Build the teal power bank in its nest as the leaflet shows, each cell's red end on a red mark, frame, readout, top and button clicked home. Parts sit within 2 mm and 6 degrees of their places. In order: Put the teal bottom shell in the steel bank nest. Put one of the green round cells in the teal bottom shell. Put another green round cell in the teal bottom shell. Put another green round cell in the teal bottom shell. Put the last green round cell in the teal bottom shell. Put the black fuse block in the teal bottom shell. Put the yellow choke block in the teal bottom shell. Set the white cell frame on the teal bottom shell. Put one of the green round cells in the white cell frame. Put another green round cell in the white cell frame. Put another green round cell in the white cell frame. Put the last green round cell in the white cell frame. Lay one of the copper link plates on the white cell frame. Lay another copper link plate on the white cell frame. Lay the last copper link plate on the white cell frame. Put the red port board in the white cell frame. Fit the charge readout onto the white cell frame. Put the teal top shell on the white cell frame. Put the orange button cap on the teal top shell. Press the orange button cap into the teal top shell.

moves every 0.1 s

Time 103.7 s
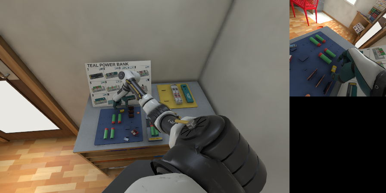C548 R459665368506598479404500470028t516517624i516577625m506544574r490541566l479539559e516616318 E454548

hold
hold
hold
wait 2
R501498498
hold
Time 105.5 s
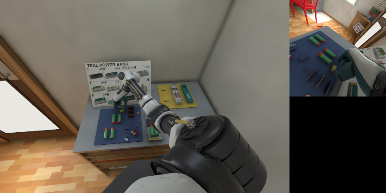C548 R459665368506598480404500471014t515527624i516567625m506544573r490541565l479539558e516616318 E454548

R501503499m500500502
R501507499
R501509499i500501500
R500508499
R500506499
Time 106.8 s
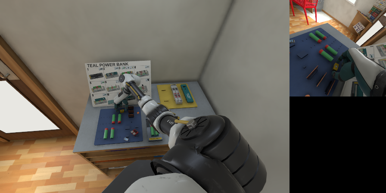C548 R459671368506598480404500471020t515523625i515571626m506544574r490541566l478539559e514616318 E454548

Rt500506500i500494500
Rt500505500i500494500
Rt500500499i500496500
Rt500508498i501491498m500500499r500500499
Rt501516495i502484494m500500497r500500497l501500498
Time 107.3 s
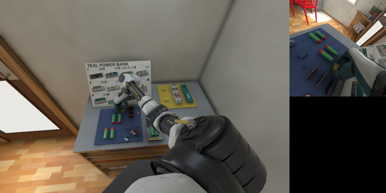C548 R459671368506598480404500471012t515527624i515565626m506544574r490541566l478539559e514616318 E454548

Rt502523493i504479492
R500496499i503481493m500500497r500500497l501500497
R501485499t502523493i503480493m500500497r500500497
R506471499500501500500m500500497l500500498
R521462498500503500500m500500497r499500497l500500498
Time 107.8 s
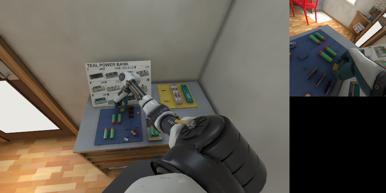C548 R460666368506598480404500471010t515529624i515564625m507544570r491541561l479540556e517616318 E454548

R539461497500505500500
R557470496500506500500m500500497r500500497l500501498
R569481495500507500500
R573491494499508500500m500500497r500501498l500501498
R571496495499508501500
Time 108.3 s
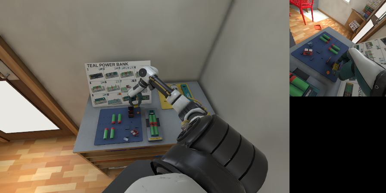C548 R487654367504598480402500481010t515529624i515564625m507544566r490541558l478541553e554609319 E454548

R562504495499508501500m500500497r500501498l500501498
R551511496500506500500
R534518497500504500500
R517521499499502500500m500501499r499502499
R506516499
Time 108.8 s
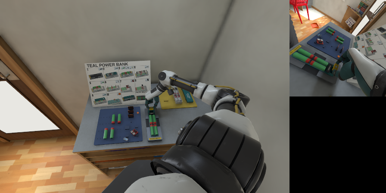C548 R508659366501598480400499490010t515529624i515564625m507544563r490542556l478542551e575591318 E454548

hold
hold
hold
R499501501497500497500
R498503502494500495500
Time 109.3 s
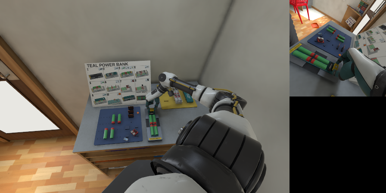C548 R509663366502597478400500490011t515529624i515564625m507545562r490543556l478542551e573595318 E454548

R497505502492500495500
R498504502493500495500
R498503500495500497500
R499502499
R500502498
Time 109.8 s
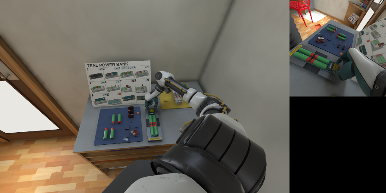C548 R509665366508594468401505490011t515529624i515564625m507545562r490543556l478542551e565603318 E454548

R500502499
R498501499
R498500499500500502500
R499499499500500505500
R501499500500501508500
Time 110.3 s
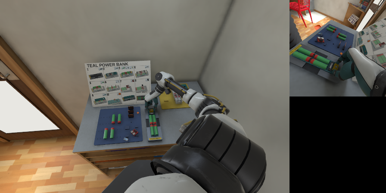C548 R508666366507594468401504490011t515529624i515564625m507545562r490543556l478542551e564603318 E454548

R501499501501501506500
R501499501503501503500
R501499498508500501500
R501499496513500501500
R500500495510500501500
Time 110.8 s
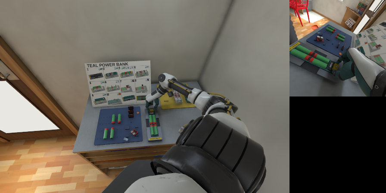C548 R509667366499597477400497491011t515529624i515564625m507545562r490543556l478542551e571599317 E454548

R500501497
hold
hold
hold
Rt502516495i503484495
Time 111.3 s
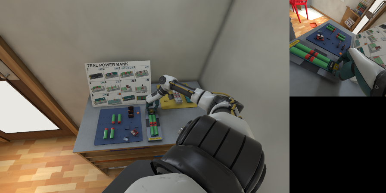C548 R509667366499598481400497491011t515529624i515564625m507545562r490543556l478542551e573597316 E454548

Rt501506499i501495499
Rt500499500i500501500
Rt500497500i500503500
Rt500494500i500504500
Rt500492500i500506500m500499505r500498504l501498502
